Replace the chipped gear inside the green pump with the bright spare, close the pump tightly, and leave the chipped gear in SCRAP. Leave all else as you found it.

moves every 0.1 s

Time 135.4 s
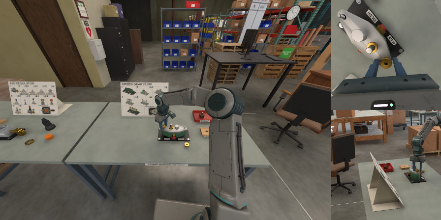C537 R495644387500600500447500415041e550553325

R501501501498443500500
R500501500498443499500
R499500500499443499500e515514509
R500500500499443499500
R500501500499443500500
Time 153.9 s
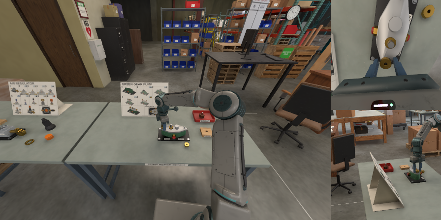C537 R495645387500600500536500407041e554557327

R499500500499444499500e516514509
R500500500499443499500
R501501501498443499500
R500500500498443499500
R499500500499446500484e512516508
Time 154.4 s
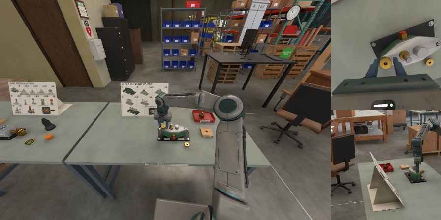C537 R495645387500600500599500483041e561565332

R500500500500465500500
R501501500500489500500
R501500500500520500500
R501500499501544500500
R501500499501556500491e489485492
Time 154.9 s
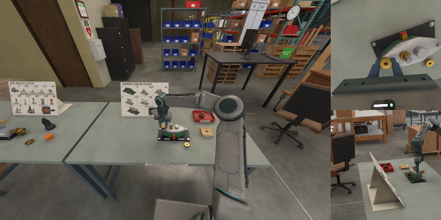C537 R495645387500600500597500475030e562565332

R501500499501559501500
R501500499501559501500
R501500499501559500500
R501500500501558500500
R501499500502558501500e486487491
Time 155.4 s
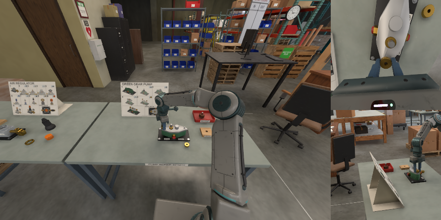C537 R495646387500600499517499401030e554557328

R501499500502559501500
R501499500502559500500
R501499500502558500500
R501499500502558500500
R502499500502558500500e486490491
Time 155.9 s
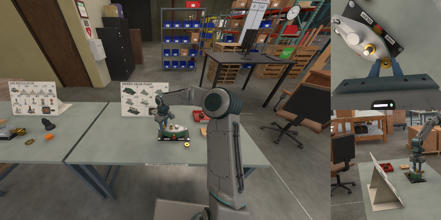C537 R495646387499600499423499436030e546552323

R502499500502558500500
R502499500502558500500
R502498500502558499500
R502498499502558499500
R502498499502558499500e486495492
